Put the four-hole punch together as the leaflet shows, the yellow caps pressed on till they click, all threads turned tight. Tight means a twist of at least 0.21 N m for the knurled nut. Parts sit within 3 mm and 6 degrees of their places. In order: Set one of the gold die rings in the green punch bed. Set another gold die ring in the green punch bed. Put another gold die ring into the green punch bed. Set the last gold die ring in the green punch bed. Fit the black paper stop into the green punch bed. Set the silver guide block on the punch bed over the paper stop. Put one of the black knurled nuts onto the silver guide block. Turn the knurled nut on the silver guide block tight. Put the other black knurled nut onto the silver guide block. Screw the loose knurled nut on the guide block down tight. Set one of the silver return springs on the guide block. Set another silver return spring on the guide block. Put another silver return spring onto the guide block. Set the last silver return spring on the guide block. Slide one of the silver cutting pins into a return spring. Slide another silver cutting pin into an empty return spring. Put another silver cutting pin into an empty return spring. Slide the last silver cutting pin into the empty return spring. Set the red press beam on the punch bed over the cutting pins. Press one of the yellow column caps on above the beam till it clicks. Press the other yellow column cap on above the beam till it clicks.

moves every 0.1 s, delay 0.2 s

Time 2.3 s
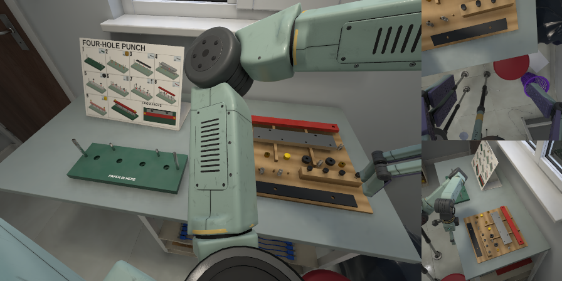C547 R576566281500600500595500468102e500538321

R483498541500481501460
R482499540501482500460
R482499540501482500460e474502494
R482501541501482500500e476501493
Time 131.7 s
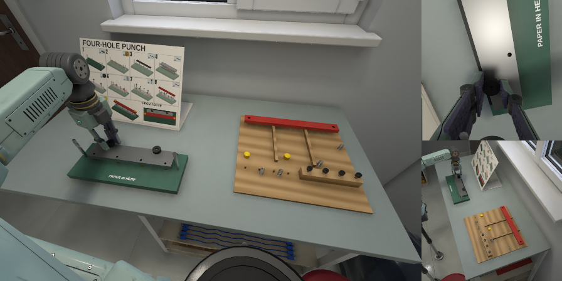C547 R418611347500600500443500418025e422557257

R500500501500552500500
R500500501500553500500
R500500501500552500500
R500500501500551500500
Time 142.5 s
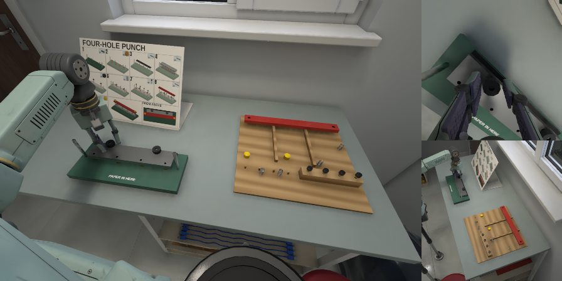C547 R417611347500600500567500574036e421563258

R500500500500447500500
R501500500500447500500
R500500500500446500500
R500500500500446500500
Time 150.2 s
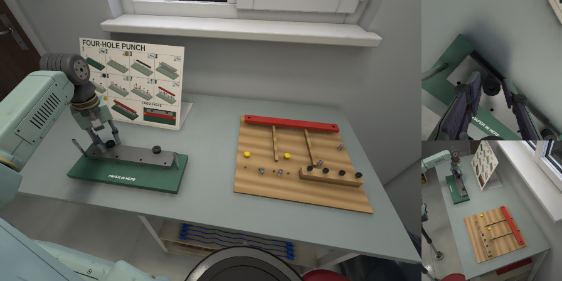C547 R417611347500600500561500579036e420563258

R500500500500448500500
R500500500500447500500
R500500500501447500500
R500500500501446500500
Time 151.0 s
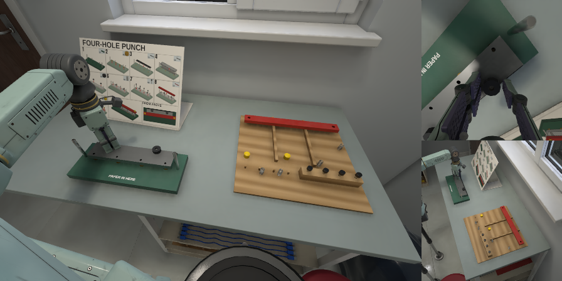C547 R417612347500600500424500565036e422558257

R500500500500447500500
R500501500500447500500
R500500500500447500500
R500499500500447500500
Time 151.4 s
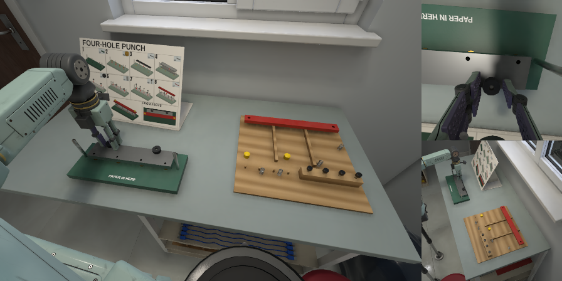C547 R417612347500600500401500490036e422555257

R500500500500447500500
R501500500500447500500
R500500500500447501500
R500500500500447501500e503492500
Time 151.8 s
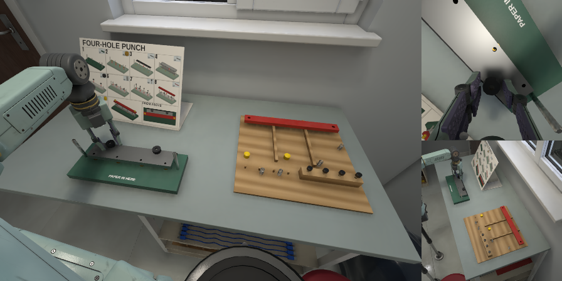C547 R417612347500600500439500421036e424551257

R500500500500446500500e501498499
R500500500501446500500e498505499
R500500500501447500500e497506499
R500500500500446500500
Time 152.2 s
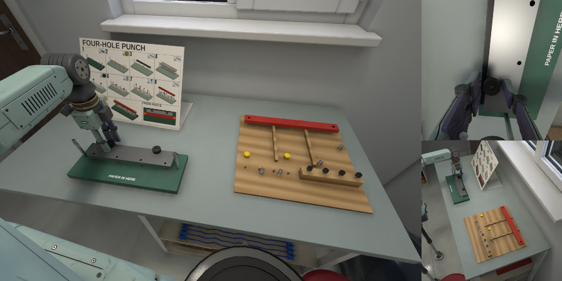C547 R417611347500600500514500401036e424549257

R500500500500446500500
R500500500500451500500
R500500500500470500500
R500500500500489500500
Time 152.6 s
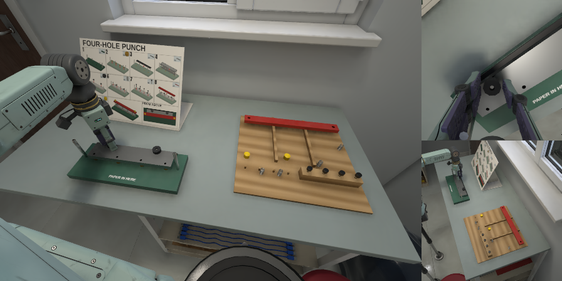C547 R418612347499600500581500442036e425547257

hold
R500499500500501500464
hold
R500500500500500500500
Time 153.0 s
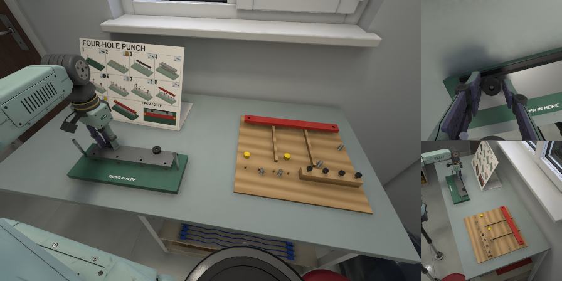C547 R418612347500600500591500458036e425546257

hold
hold
hold
hold
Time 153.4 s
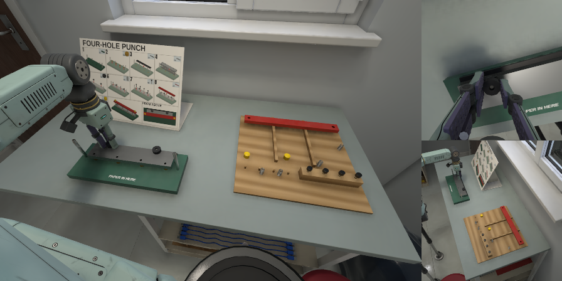C547 R418612347500600500591500458026e425546257

hold
hold
hold
R500500500500521500500
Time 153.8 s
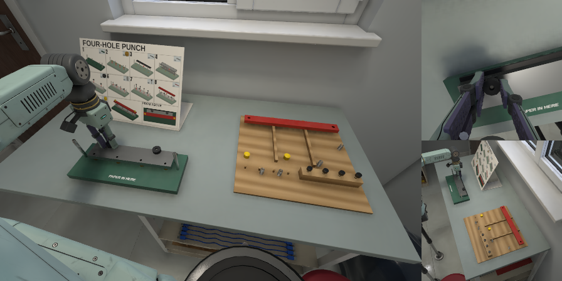C547 R418612347500600500591500458025e425546257

R500500500500543500500
R500500500500550500500
R500500500500550500500
R500500500500550500500e495515500
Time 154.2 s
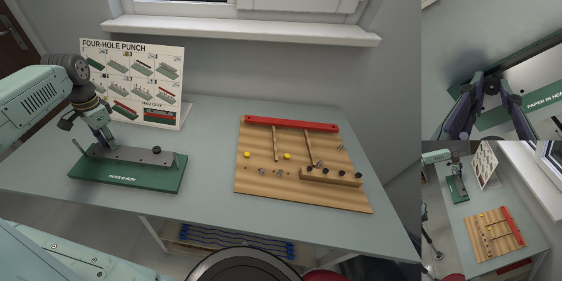C547 R418612347500600500566500425025e424549257

R500500500500551500500
R500500500500550500500
R500500500500551500500
R500500500499551500500
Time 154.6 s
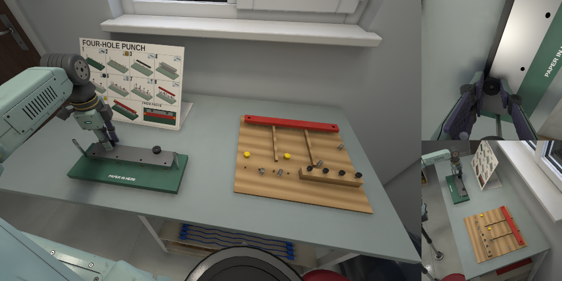C547 R418612347499600500497500400025e423554257

R500500500499550500500
R500500500499550500500
R500500500499550500500
R500500500499551500500
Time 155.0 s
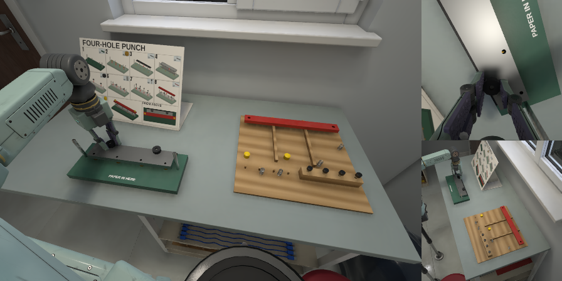C547 R418612347500600500429500430025e422558257

R500500500499551500500
R500500500499550500500
R500500500500550500500
R500500500500551500500
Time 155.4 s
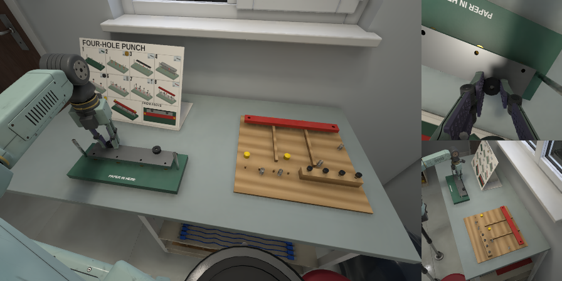C547 R418612347500600500400500508025e421561257

R500500500500551500500
R500500500500550500500
R500500500500549500500
R500500500500550500500
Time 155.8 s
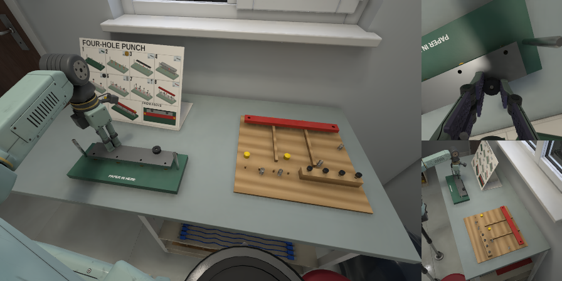C547 R418612347500600500427500569025e420563257

R500500500500550500500
R500500500500543500500
R500500500500538500500
R500500500500535501500
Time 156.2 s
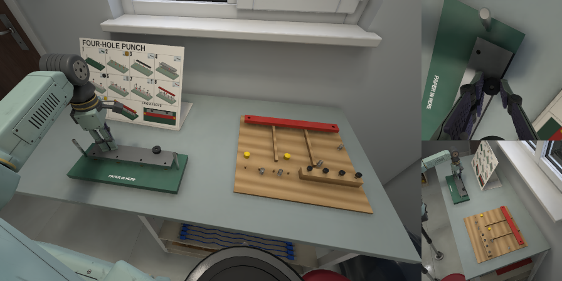C547 R418612347500600500500500600025e420565258

R500500500500532501500
R500500500500520501500
hold
hold
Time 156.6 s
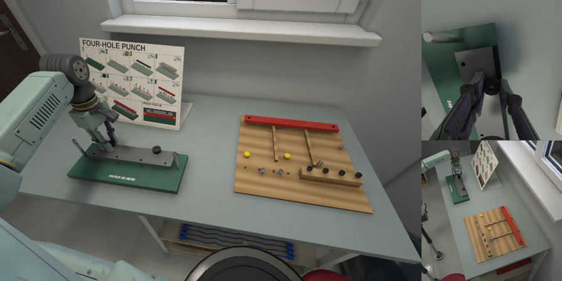C547 R418612347500600500540500592025e420566258

R500500500500502500513
hold
R500500500
hold
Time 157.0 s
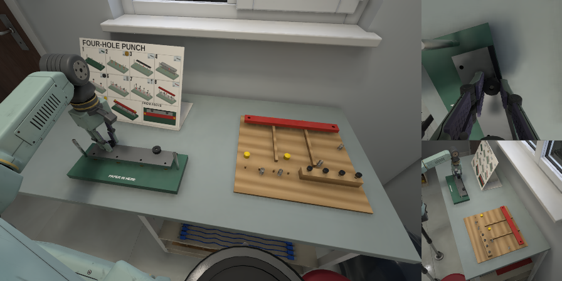C547 R418612347500600500542500591028e420566258

hold
hold
R501490500
R505479499500500500487e503483501
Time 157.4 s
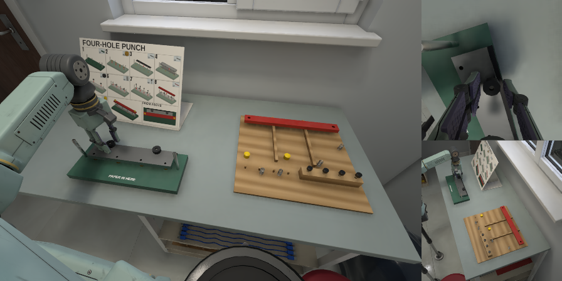C547 R418612347500600500543500590038e420566258

R519474497500498500500
R534474495
R544479493499497500500
R551484491499497500500
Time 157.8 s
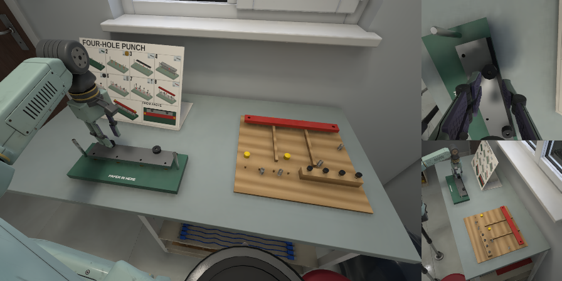C547 R428600346500600500541500591025e421559257

R555490491500497500500
R555493491500497500500
R555495491500497499500
R555497492500497499500
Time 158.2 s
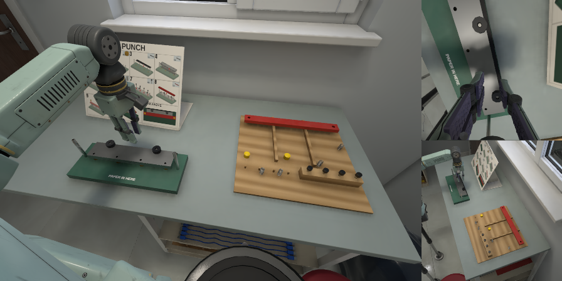C547 R451596341499600500537500593025e423554258

R556498491499497499500
R556498491499497499500
R556499491500496499500
R555500491500496499500e511487520
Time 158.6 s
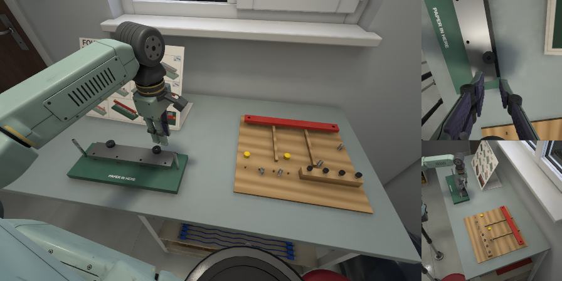C547 R472595338499600500533500594025e425550263

R556500492500497499500e513485522
R555500492500497499500e515488526
R556501491500497499500e514501534
R555502491500497499500e517503537
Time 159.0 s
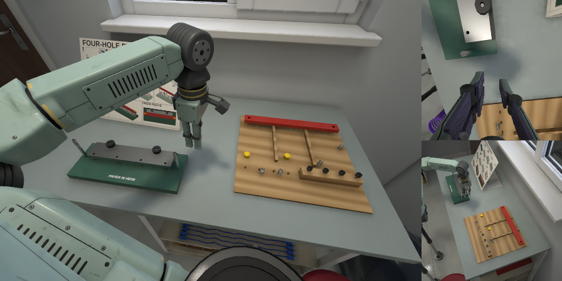C547 R496595334499600500528500596025e431544273

R555504491499497499500e521497536
R555504491499497499500e525503541
R554506491500497499500e528504540
R553508492500497499500e531506540
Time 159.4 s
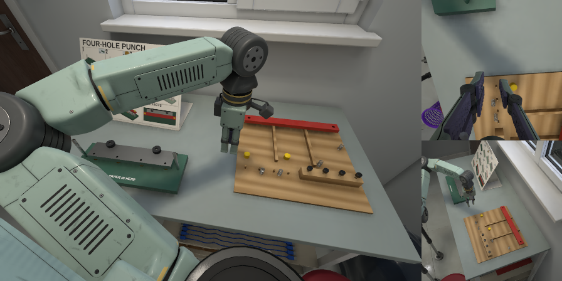C547 R523597330499600499523501597025e440545290

R554511491500497499500e535509541
R552515492500497499500e537506536
R546522493500497499500
R538526494501497499500
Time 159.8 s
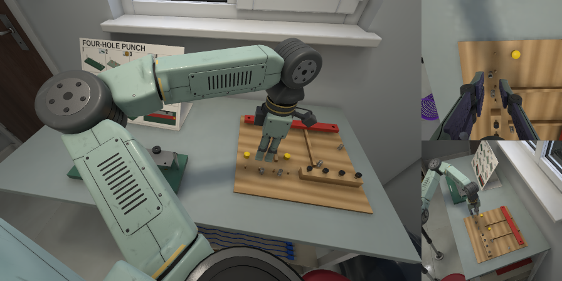C547 R544601326499600499519501598025e456547307

R524526496
R510521499
R501512500
hold
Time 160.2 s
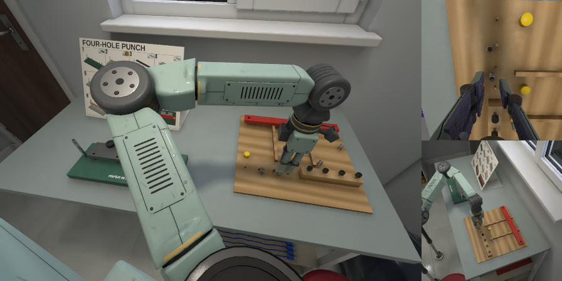C547 R555613324499600500516500599025e465548314

R499500500500500500500
hold
hold
R500505501
R499509501
